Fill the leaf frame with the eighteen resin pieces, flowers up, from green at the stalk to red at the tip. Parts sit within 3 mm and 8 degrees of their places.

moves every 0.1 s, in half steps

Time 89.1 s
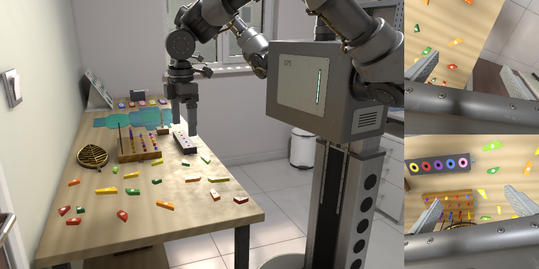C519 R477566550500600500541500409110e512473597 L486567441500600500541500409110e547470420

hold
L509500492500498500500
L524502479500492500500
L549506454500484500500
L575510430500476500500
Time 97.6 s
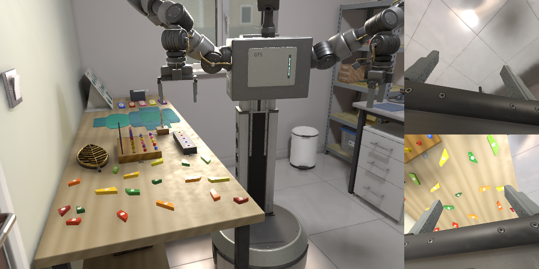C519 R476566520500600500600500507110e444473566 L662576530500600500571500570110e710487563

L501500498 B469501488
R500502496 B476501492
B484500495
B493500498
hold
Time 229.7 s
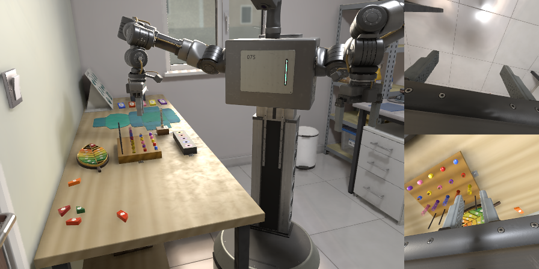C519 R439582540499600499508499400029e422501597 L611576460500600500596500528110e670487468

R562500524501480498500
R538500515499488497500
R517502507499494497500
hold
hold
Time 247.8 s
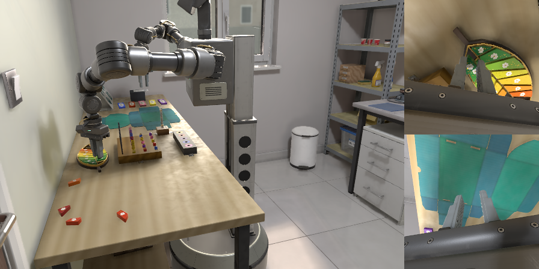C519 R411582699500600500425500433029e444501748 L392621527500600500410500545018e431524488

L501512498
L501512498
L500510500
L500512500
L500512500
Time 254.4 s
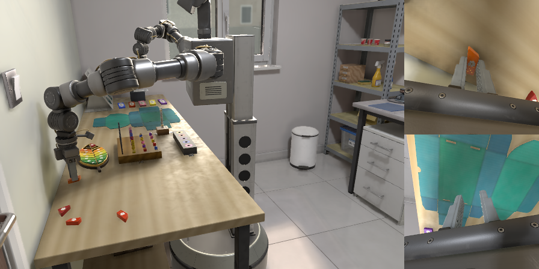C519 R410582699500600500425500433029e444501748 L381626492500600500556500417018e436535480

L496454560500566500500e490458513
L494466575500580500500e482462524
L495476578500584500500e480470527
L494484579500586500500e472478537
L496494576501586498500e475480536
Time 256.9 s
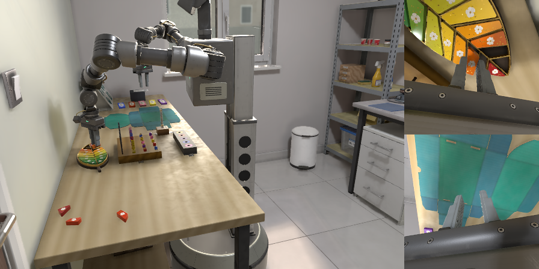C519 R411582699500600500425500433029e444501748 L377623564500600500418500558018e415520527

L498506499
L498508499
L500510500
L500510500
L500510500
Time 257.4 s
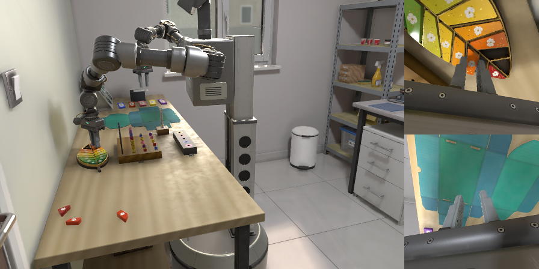C519 R411582699500600500425500433029e444501748 L377625564500600500418500558018e414521528

L500508500e500514493
hold
hold
hold
L500500500500500500510
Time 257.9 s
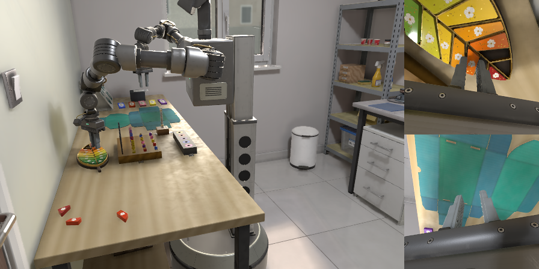C519 R411582699500600500425500433029e444501748 L377626564500600500418500558018e414523527

L500500500500500500509
hold
hold
hold
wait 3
L503486490
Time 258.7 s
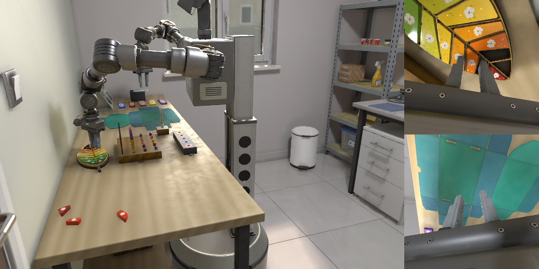C519 R411582699500600500425500433029e444501748 L377626564500600500418500558027e414523527

L507474476500500500524
L514474439500498500500
L522482402
L527490377500496500500e539496388
L529492369e546498388
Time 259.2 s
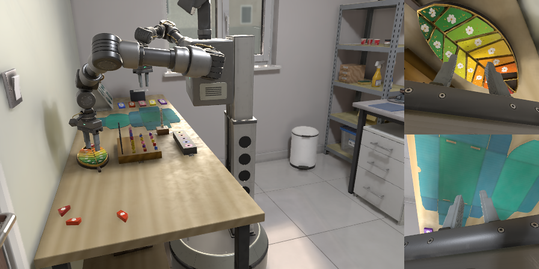C519 R411582699500600500425499433029e444501748 L380621547500600500418500557051e419519511

L530496367500496500500e550498397
L528496371e556498403
L530498372500496500500e557512408
L529498369
L529498369498496499500e565514420
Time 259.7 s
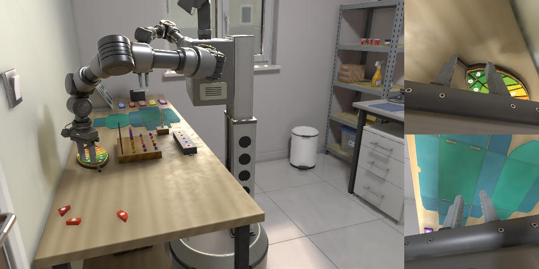C519 R411582699500600500425499433029e444501749 L388620509499600500416499554051e434520485

L530498367e565516427
L530500372500496500500e560510440
L528500371e559512446
L528500371500496500500e555518453
L529502369
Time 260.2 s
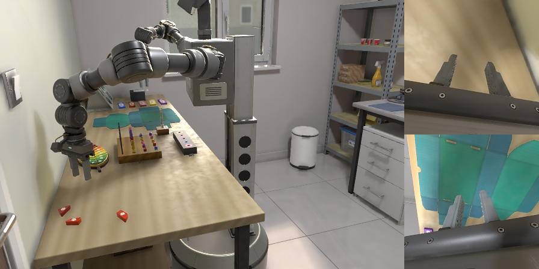C519 R411582699500600500425500433029e444501748 L395620475500600501414499551051e449524469

L529502369498496499500
L530502372e532518477
L530504372498496499500
L529506374
L525508380499498502500
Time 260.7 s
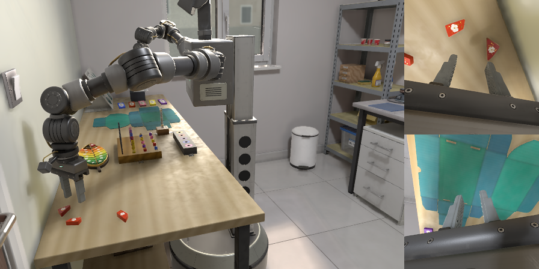C519 R411582699499600500425499433029e444502748 L402621442500600500413500549051e456529464

L522514397499498502500
L513520434
L506522466
L502516489
hold
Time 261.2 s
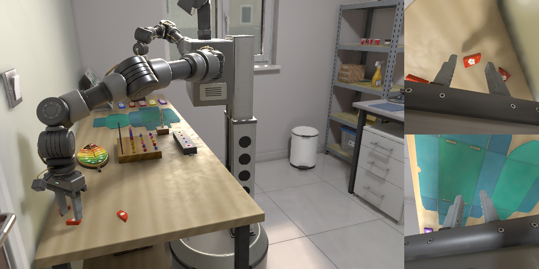C519 R410582699500600500425500433029e444502748 L405625429500600500412499548051e452535466

hold
hold
hold
L499508502e498516503
L502518501500502500500
L502522501
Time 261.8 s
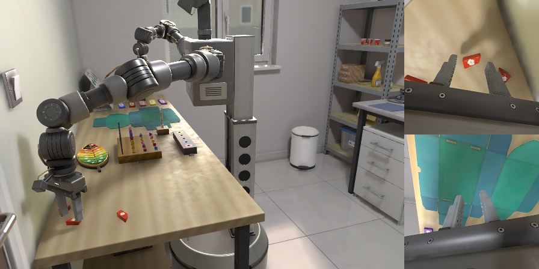C519 R411582699500600500425500433029e444501748 L405627430500600500413500549051e452537466

L500520500
hold
hold
L500500500
L500500500500500500460
L500500500500500500460
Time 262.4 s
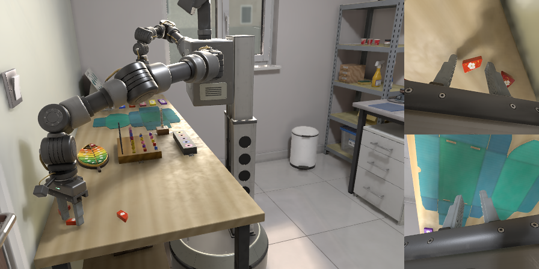C519 R411582699500600500425500433029e444501748 L405630430499600500413500549051e451539466

L500500500500500500460
L500500500500500500460
L500500500500500500467
hold
hold
hold
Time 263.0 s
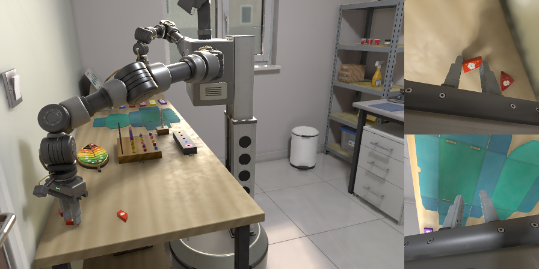C519 R411582699500600500425500433029e444501748 L405630430499600500413500549031e451539467

L499480506
L496462519500496500500
L488454558500488500500
L478456598500480500500
L470464624500476500500
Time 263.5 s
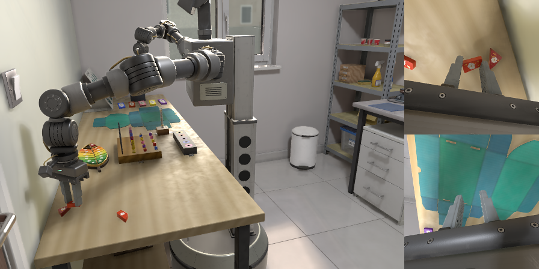C519 R411582699500600500425500433029e444501748 L402622441499600500409499542031e456532463

L468474632501474498500e495476504
L466486635501474498500e478480515
L467490638501472498500e465478524
L470494637503472499500e457488531
L470496637502472501500e450484538
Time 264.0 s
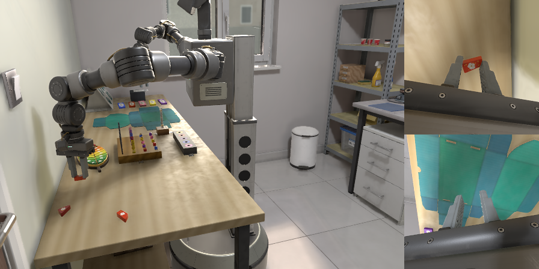C519 R411582699500600500425500433029e444501748 L394617479500600499401500517031e451527467

L468498636502474501500e444488546
L469498634500474500500e441494551
L468500636501472498500e436500560
L468502636501472498500e434488571
L468502636502472501500e435488578
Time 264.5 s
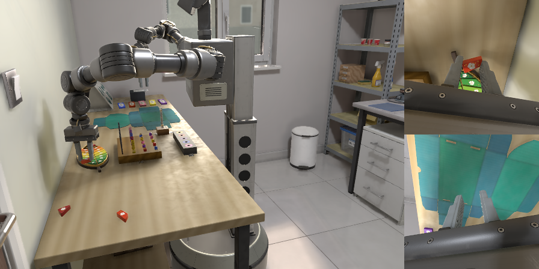C519 R411582699500600500425500433029e444502748 L386617513500600499400500493031e435525482

L469500634500472500500
L467500633502472501500
L467504633502474501500e442506596
L467506633500474500500e446498605
L469506630500474500500e452502611
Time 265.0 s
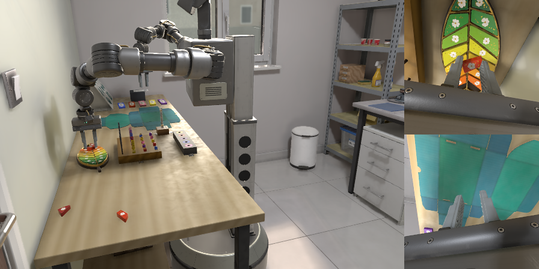C519 R410582699500600500425500433029e444501748 L379618545500600500404500472031e420525506

L472510625500474500500e461514609
L477514609500478500500e470520600
L482520575502484501500
L490520538
L496516511
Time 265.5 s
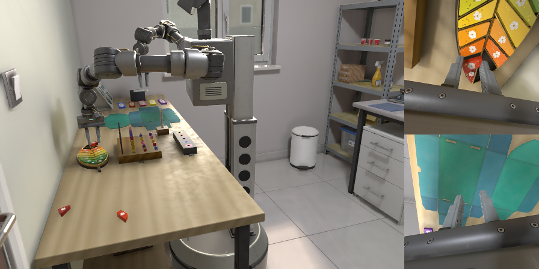C519 R411582699500600500425500433029e444501748 L374622569500600500410500456031e413530528

L499506502500500500500
hold
hold
hold
L501502498
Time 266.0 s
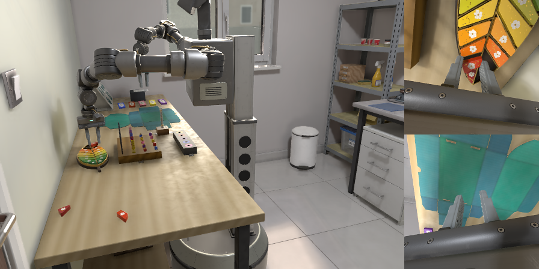C519 R411582699500600500425500433029e444501748 L374623569500600500410500456031e413530529

L501506498
L503510499
L502510501
L500510500
L500510500
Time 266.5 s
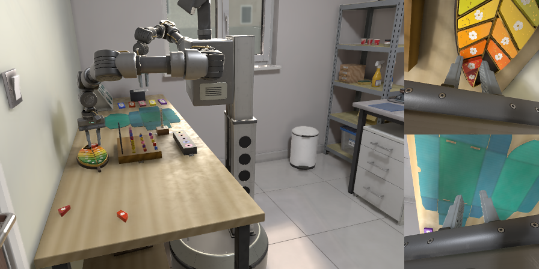C519 R411582699500600500425500433029e444501748 L374625569500600500410500456031e413532529

hold
hold
hold
L500500500500500500510
L500500500500500500509
hold
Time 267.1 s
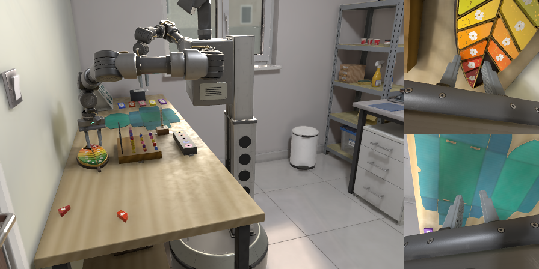C519 R411582699500600500425500433029e444501748 L374626569500600500410500456041e413533529

hold
hold
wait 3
L504486489500498500500
L513474473
L531474437500496500500
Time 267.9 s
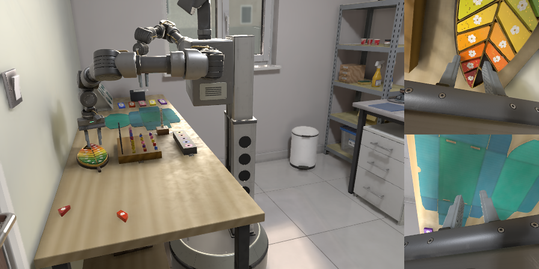C519 R410582699500600500425500433029e444501748 L375623566500600500411500455040e414531526

L549482403500492500500
L560490380500490500500e545486374
L563494375502490501500e557486373
L566496374500490500500e564486380
L565496376500490500500
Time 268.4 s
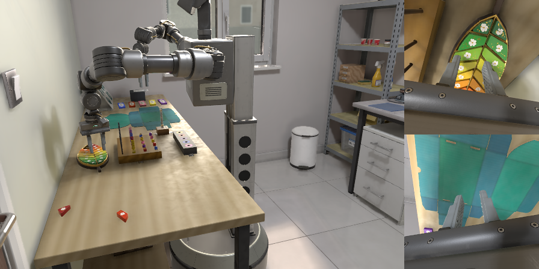C519 R411582698500600500425500433029e444501748 L389621537499600500414499448040e426527495

L565496376501490498500
L563498375501490498500
L564500373498492499500
L564500373498492499500e592496419
L564500373500490500500e601496424
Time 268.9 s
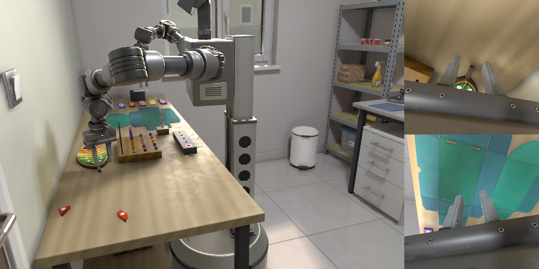C519 R411582699500600500425500433029e444501749 L405620505500600500419500442040e448527469

L563500375500490500500
L565502376500490500500
L563500375498490499500
L564502373498490499500
L563502375500490500500
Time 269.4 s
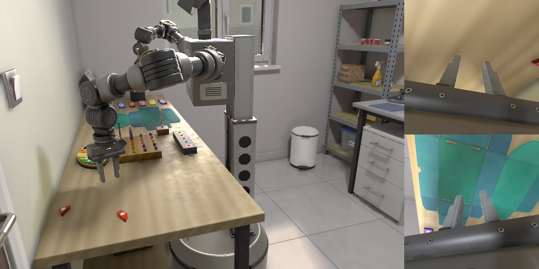C519 R411582699500600500425500433029e444501749 L419620475500600500424500435040e474529454

L565504376500490500500e586508475
L562504376498490499500e570506483
L558508383498492499500e558508487
L552512398498492499500
L534520432
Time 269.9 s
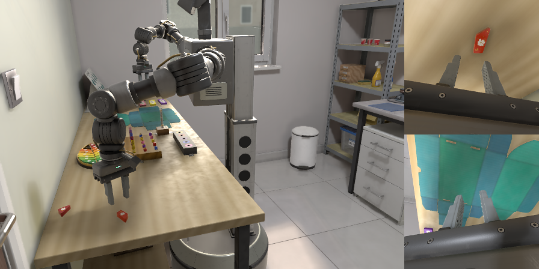C519 R411582699500600500425500433029e444501748 L436622441500600501430500429040e492532450

L515522465
L504516489
hold
hold
hold
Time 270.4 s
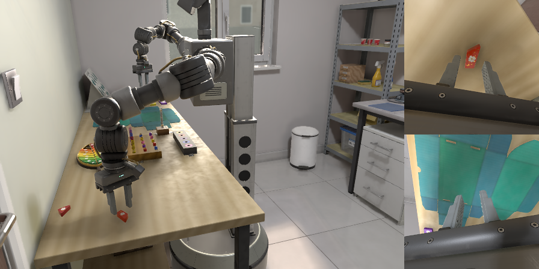C519 R411582699500600500425500433029e444501748 L438625437500600500430500428040e493533449

hold
L496508502
L495518504
L498522503
L500518500
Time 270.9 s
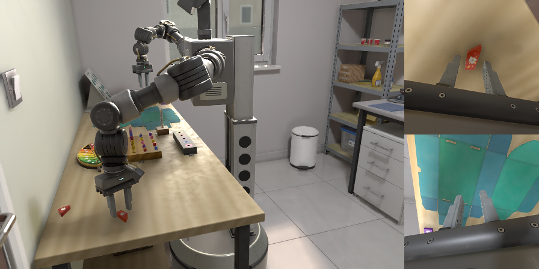C519 R411582699500600500425500433029e444501748 L438628437500600500430500428040e491534450

L500510500
hold
L502500501
L502500501502498501460
hold
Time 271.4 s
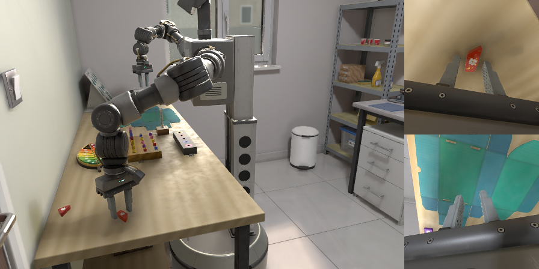C519 R411582699500600500425500433029e444501748 L438630437500600500431500428036e491534450

L500500500500500500500
hold
hold
hold
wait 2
L498482503
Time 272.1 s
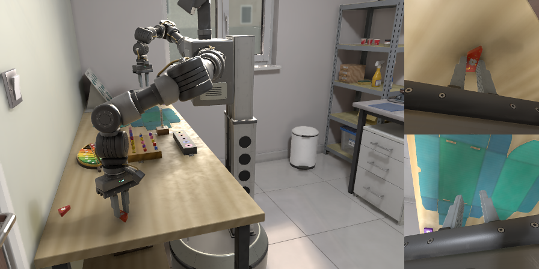C519 R411582699500600500425500433029e444501748 L438630437500600500431500428019e491534450

L491466516500498500500
L471456546500494500500
L452458579500490500500
L439466601501488498500e445476512
L433476612501488498500
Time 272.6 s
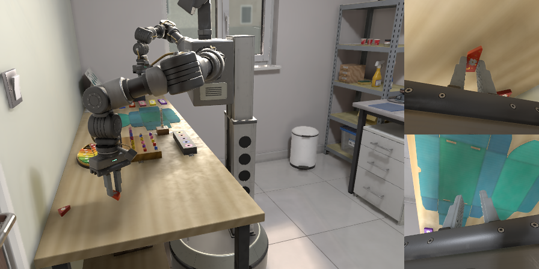C519 R411582699500600500425500433029e444501748 L428620455500600500436500423019e486530451

L431482612500488500500
L432488613502486501500
L434492614502486501500
L432494613502486501500e406488543
L432496613500486500500e401490552
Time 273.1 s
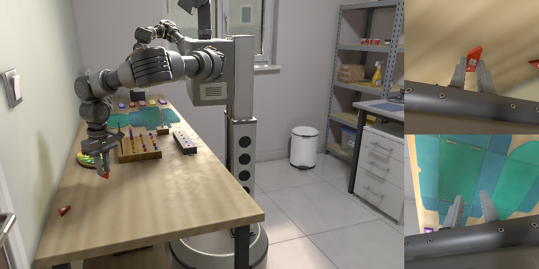C519 R411582699499600500425500433029e444501748 L413618481500600500445500417019e464527459

L432496615500488500500e403494557
L432498613500488500500e407498562
L432500613502486501500e406484575
L432500613502486501500e407484585
L433498612500486500500e415490587
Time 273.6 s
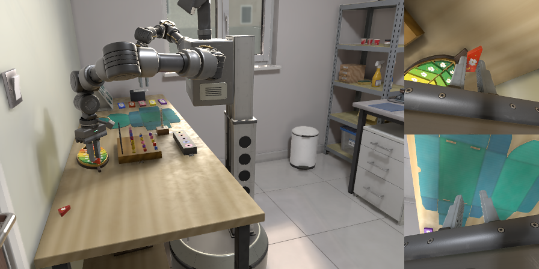C519 R411582699499600500425500433029e444501748 L394617514500600500456500410019e440524477

L432500613500486500500e419504592
L432502611502488501500e427510594
L432502613502488501500e432512602
L433504612500486500500e438508612
L432504613499486502500
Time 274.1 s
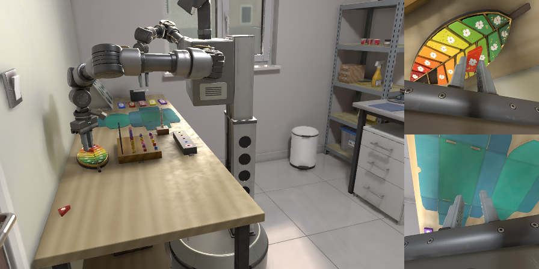C519 R411582699500600500425500433029e444501748 L377618543501600500468500405019e421526504

L433506612499488502500
L440510604502488501500
L447512587502490501500
L464518558501494503500
L480520530499496502500
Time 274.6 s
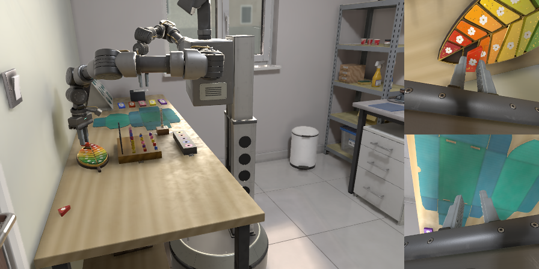C519 R410582699500600500425500433029e444501748 L364621565500600500476500403019e413531533

L493514508
hold
L501500498
hold
hold
L500502500
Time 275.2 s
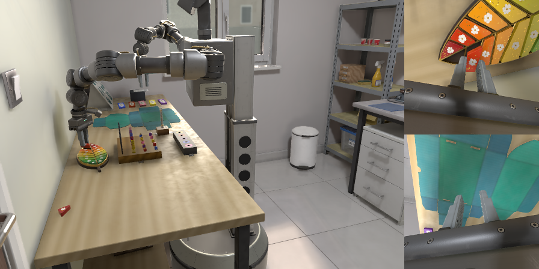C519 R411582699500600500425500433029e444501748 L364623566500600500476500403019e412533535

L504504500500502500500
L506508501
L504510500
L502510501
L502510501
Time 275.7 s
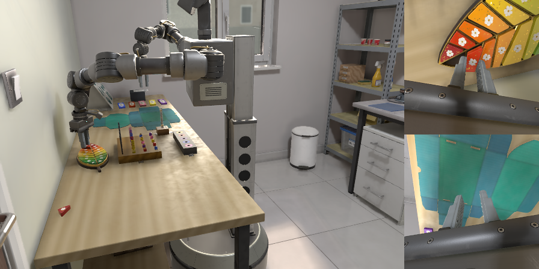C519 R411582699500600500425500433029e444501748 L364625566500600500476500403019e412534534

L502510501
hold
hold
hold
L500500500500500500510
L500500500500500500509
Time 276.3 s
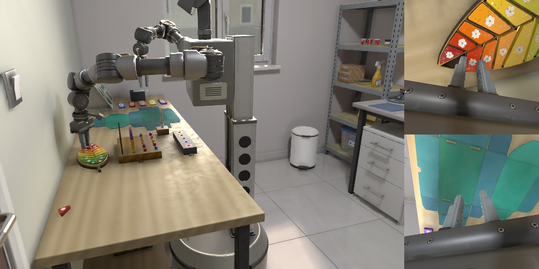C519 R411582699500600500425500433029e444501748 L365626566500600500476500403021e412535535

hold
hold
hold
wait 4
L506486490500504500500
L516474477500510500508
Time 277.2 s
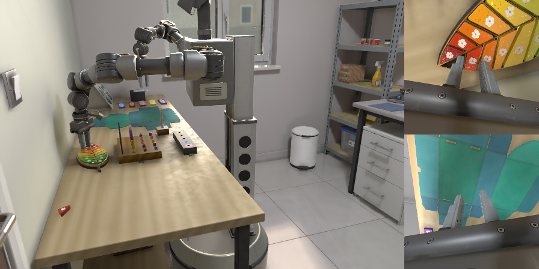C519 R411582699500600500425500433029e444501748 L365625566500600500475500403028e413535534

L537474443500522500500e515464418
L556482410500532500500e527466384
L568488387500540500500e540468371
L567492379500544500500e549474374
L565496376501546498500e557476381
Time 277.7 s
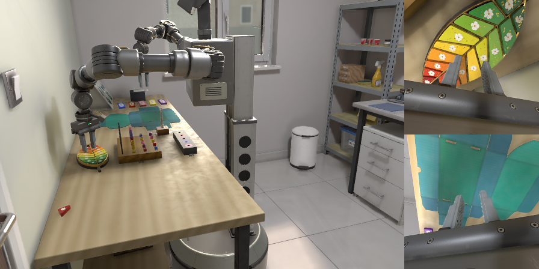C519 R411582698500600500425500433029e444501748 L378621543499600500448499415036e420526506

L559496377501546498500
L553498376500546500500
L549500371500546500500
L543500368500546500500e568486422
L540500366498546499500e567484432
